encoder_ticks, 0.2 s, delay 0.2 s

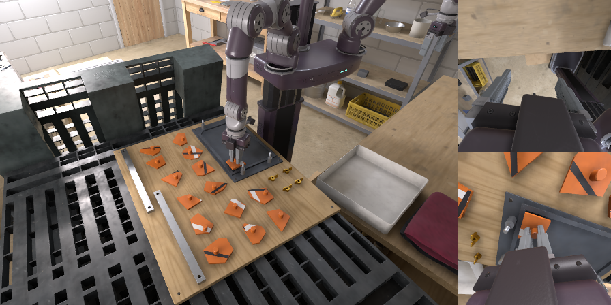R joints 62 42 31 104 4 2 -8, 214 -469 957, 0 0 -100, -84 -55 0, 15. L joints 64 22 -2 117 0 43 -64, 219 508 1206, 0 0 -100, 0 -100 0, 94. Torso joints 898. Base. Camera 918 -840 1672, -68 33 -65, 45 89 -1
2748,2530,2403,3231,2089,2074,1953,15,2777,2302,2028,3377,2048,2533,1319,94,898,0,0,2048

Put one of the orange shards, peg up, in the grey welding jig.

2748,2540,2409,3227,2089,2062,1959,0,2777,2301,2028,3377,2048,2533,1320,94,898,0,0,2048
